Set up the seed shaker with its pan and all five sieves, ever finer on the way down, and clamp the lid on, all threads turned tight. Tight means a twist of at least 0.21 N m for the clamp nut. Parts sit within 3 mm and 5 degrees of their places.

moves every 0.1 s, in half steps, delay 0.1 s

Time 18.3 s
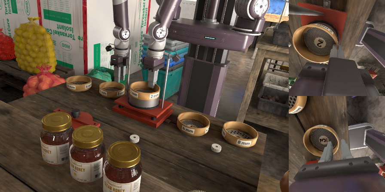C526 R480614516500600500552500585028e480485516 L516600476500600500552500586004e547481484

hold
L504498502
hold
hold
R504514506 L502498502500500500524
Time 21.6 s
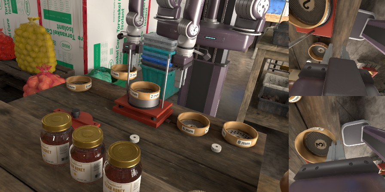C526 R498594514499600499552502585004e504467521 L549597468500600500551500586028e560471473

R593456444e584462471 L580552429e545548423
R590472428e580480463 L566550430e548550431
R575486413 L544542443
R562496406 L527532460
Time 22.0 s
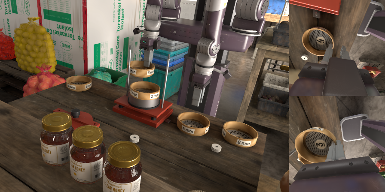C526 R514588501498600501552500585004e518461517 L563608455500600501551499586028e567480460

R536502405 L511518477
R510506407
R493508426 L498498498
R487508451
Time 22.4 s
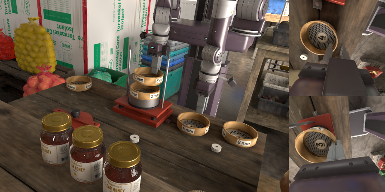C526 R519589479499600501552500585004e524466504 L566612450500600500551500586028e572485458

R490506475
hold
R500498498
hold
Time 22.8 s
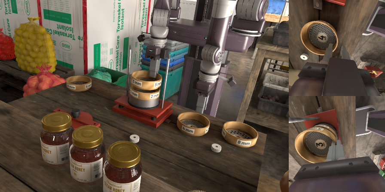C526 R518590476499600500552500585004e523467502 L566611450500600500551500586028e573485458

hold
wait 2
R500500504 L498500502
hold
hold
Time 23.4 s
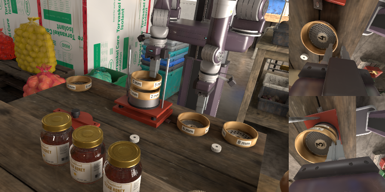C526 R518590476499600500552500585004e523467502 L566612450500600500551500586028e572485458

hold
R500500500
R500506498
R500508498
R500508500
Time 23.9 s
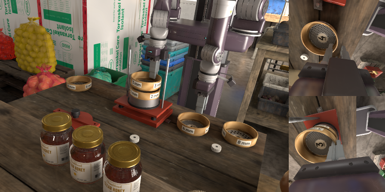C526 R518591475499600500552500585004e523469501 L565612450500600500551500586028e572485458

R500508502
R500508502
R500508502
R500510502
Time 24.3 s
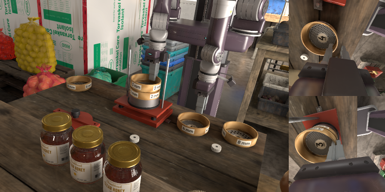C526 R518594476499600500552500585004e522470500 L566612450500600500551500586028e572485458

R502508502
R502508502
R500498502
hold
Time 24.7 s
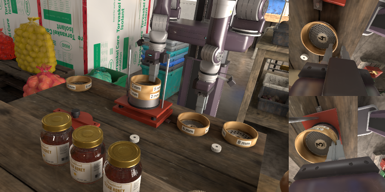C526 R518594476499600500552500585004e522471500 L565612450500600500551500586028e572485458

hold
hold
hold
hold
R502498502500500500524 L498516504
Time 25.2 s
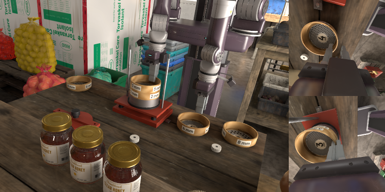C526 R518594476499600500552500585004e522471500 L566612450500600500551500586028e572485458

L496532506
L498534504
L500530502
L500520502
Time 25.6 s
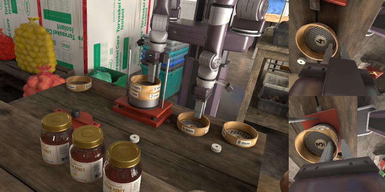C526 R518594476499600500552500585028e522471500 L565619451501600500551500586028e572493458

L500508502500500500472
hold
hold
hold
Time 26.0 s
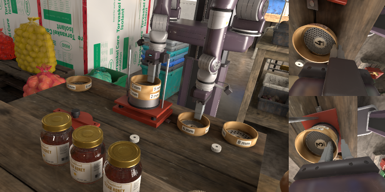C526 R518594476499600500552500585028e522471500 L565620451501600500551500586004e571494458

hold
hold
R500476502 L500478506
R498454506 L501454514
R491456523500502500500 L498432532498500502500
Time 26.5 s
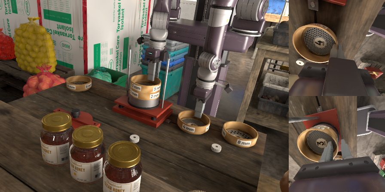C526 R518589476499600500552500585028e523467503 L565616452501600500551500586004e572489460

R481468541500506498500 L497418550
R460484565500508498500 L492410563
R441500580500510500500 L488412567
R427520583500512500500 L478414570
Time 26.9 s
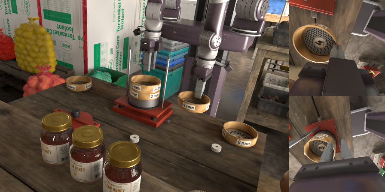C526 R509586489500600499557500582028e517462511 L563596464499600499551501586004e573470473

R421536577500512500500 L468424570
R416542570500512502500 L452434569
R410544564502512502500 L434444566
R406544558502512502500 L417462555
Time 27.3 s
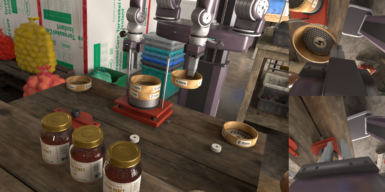C526 R491594504501600499564500577028e501468516 L552581479500600499551501586004e573458487

R401542556500514502500 L401478542
R397538551500514504500 L393490519
R397534547502512504500 L395500493
R397532543502512502500 L408506472
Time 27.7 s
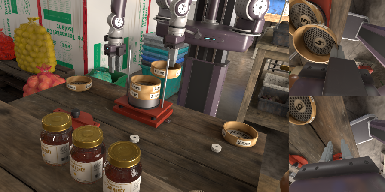C526 R469603514501600499572500570028e484477524 L530579484501600500551500586004e564461491

R394530541502512502500 L423508461
R402528536502512504500 L448508463
R418526531500510504500 L468508472
R439524524 L485504485
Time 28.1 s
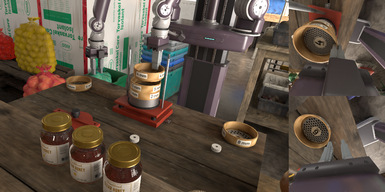C526 R447610522501600499577500563028e472487531 L517581476500600500551500586004e557467487

R461522515
R480514505
hold
R500498500
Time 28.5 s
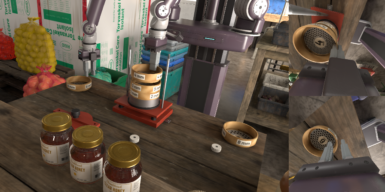C526 R442613524501600499578500563028e469491533 L516581476500600500551500586004e557468487

hold
hold
R502498502500502500500
hold
L504498500
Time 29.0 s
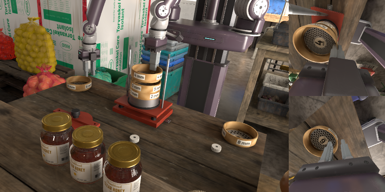C526 R442613524500600499578500562028e469491533 L516581476500600500551500586004e557468487

hold
hold
hold
L502500502
L502506502
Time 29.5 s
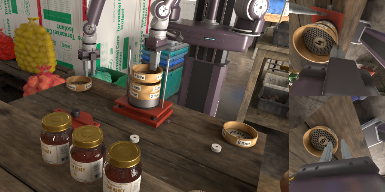C526 R442613524500600499578500562028e469491533 L516581476500600500551500586004e557468487

L502508500
L502508500
L502508500
L504508502
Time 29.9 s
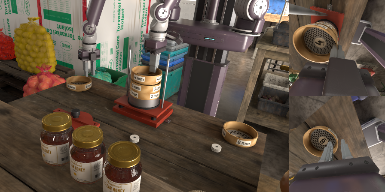C526 R442613524500600499578500562028e469491533 L516583476500600500551500586004e556470486

L504508502
L502508500
L502508500
L502508500
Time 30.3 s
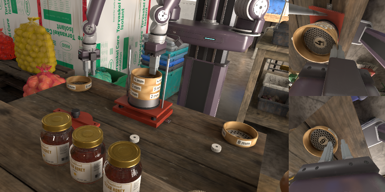C526 R442613524500600499578500562028e469491533 L516585476500600500551500586004e555471486

L502498500
hold
hold
hold
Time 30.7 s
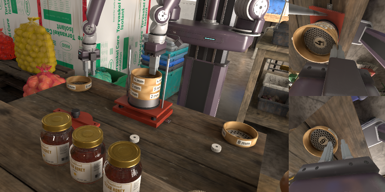C526 R442613524500600499578500562028e469491533 L516585476500600500551500586004e555471486

L504498502
hold
L502498502500500500524
R502508500
R504524498
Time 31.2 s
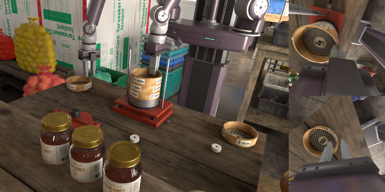C526 R442613524500600499578500562028e469492533 L516585476500600500551500586021e555471486

R506532498
R502532500
R502524502
R502512502500500502472
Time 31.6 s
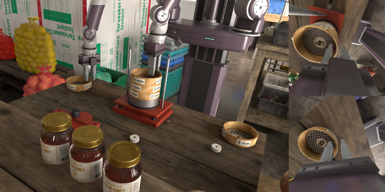C526 R442620524501600500578500562028e468497532 L516585476500600500551500586028e555471486

hold
hold
R502498500
hold
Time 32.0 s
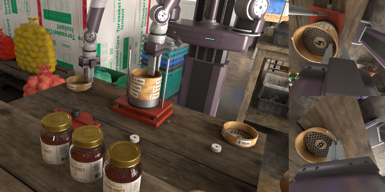C526 R442622524500600500578500562004e467499532 L516585476500600500551500586028e555471486

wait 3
R504496500
hold
hold
R504494500 L504494500
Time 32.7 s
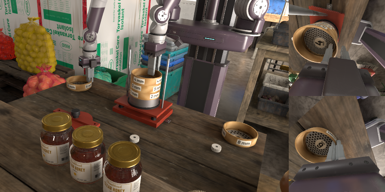C526 R442622524500600500578500562004e467499532 L516585476500600500551500586028e555471486

R508474499 L504474500
R518452497500498500500 L508456501
R548438491500494500500 L528458502500498500500
R577434485500492500500 L552468499500496500500
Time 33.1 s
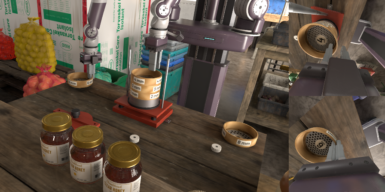C526 R447613523500600500577500564004e471489531 L518578476500600500550500586028e559465487

R597436482500490498500 L584488491500492500500
R605440479500488498500 L605508483500488500500
R609442479500490498500 L611528475500488500500
R609442481500490498500 L608544469500488500500
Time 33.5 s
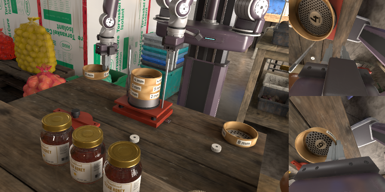C526 R469600518499600500572501569004e485474527 L539579472499600500544501590028e569460484

R609442481500488498500 L604552463500488498500
R607442481500490498500 L598554460500488498500
R609440479500490498500 L599554456500488500500
R609440477500490498500 L601550451500488500500
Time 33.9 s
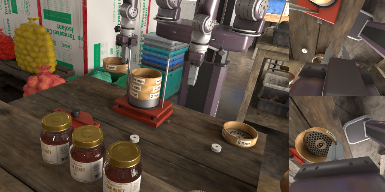C526 R492587514499600500566501575004e504460525 L561592463499600501535500594028e574466472

R606440473500490498500e584446501 L601546449498488500500e557540444
R604440467500490498500e578448497 L601544449498488500500e571542451
R595446454500490498500e566456492 L601542447498488500500e575542453
R580456441500490496500 L599542448500488500500e573540449
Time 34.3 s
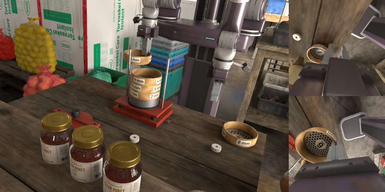C526 R513574507499600500560501580004e521449524 L582601451499600500526500597028e589475462

R557470418500490496500 L593542450500488500500
R530486404500490498500 L579538455498490500500
R506502401500492498500e497514430 L558534468e529520476
R488512407498492498500 L537532482498498498500e526530474
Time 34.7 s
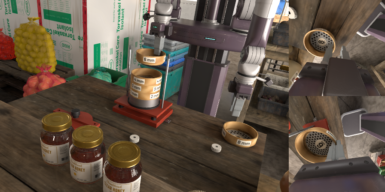C526 R521571487500600501554499584004e526449516 L599609441499600500520500598028e603484455

R481518427e487528449 L517520491e513520483
R483516451e490524463 L506504498e504506494
R490508477e495512480 Le500498496
Re498504494
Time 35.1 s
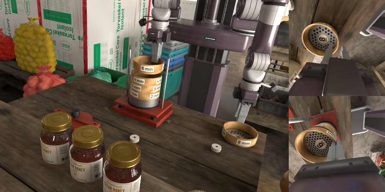C526 R518574475500600500552499585004e523454507 L602612440500600500519500598028e604486452

hold
hold
hold
hold
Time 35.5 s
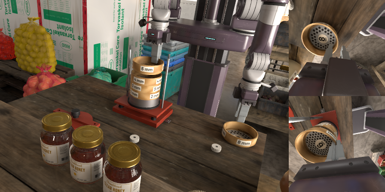C526 R518574475500600500552500585004e523454507 L602612440500600500519500598028e604486452

R498498502 L498498502
R498498504
hold
hold
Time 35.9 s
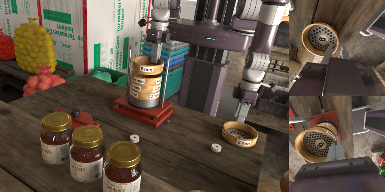C526 R518574476500600500552500585004e523454507 L601612440500600500519500598028e604486452

hold
R500500502
R500504502
R500508502
R500510502
R500508502
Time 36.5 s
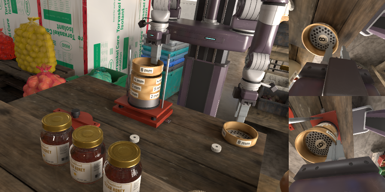C526 R518576475500600500552500585004e523455506 L601612440500600500519500598028e604486452

R500508502
R500508502
R500508500
R500510502
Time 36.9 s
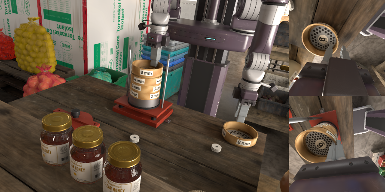C526 R518578475500600500552500585004e523457504 L601612440500600500519500598028e604486452

R500510502
R500506502
R500498502
hold
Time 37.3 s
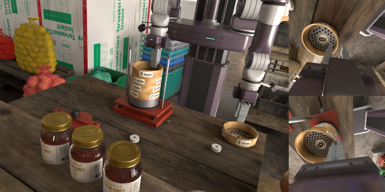C526 R518579475500600500552500585004e523458504 L602612440500600500519500598028e604486452

hold
R500498504
hold
hold
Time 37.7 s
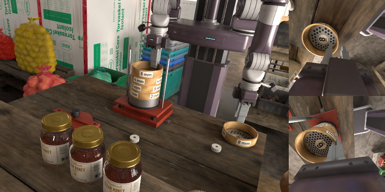C526 R518579475500600500552500585004e523457504 L601612440500600500519500598028e604486452

R500498502500498500524 L500514504
L503530508
L502534506
L500528502
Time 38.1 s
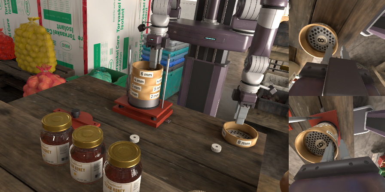C526 R518579475500600500552500586028e523457504 L602617440500600500519500598028e604491451

L500518504
L500508504500500500472
hold
hold
